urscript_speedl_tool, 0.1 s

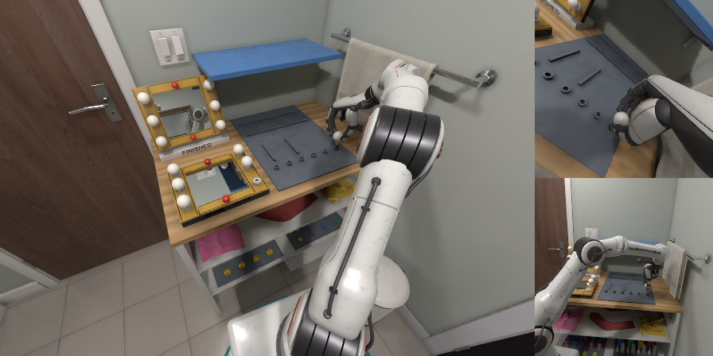R 290 499 750, 1 100 0, -54 0 84, 29, tips 22 42 176, 34 92 178, 9 93 178, -14 58 84, -30 58 75. Base. Head -20 45. Camera 584, 0 71 71, 100 0 0

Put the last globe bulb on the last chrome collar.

speedl(in_tool([0.103, 0.012, -0.041, 0.01, -0.01, -0.49]), a=5)
rq_move(228)
set_thumb([0.000, 0.000, 0.000])
set_index([0.000, 0.000, 0.000])
set_middle([0.000, 0.000, 0.000])
set_ring([-0.001, 0.003, -0.012])
set_little([-0.002, 0.004, -0.010])
set_base([0.000, 0.000, 0.00])
set_head([0.00, 0.00])
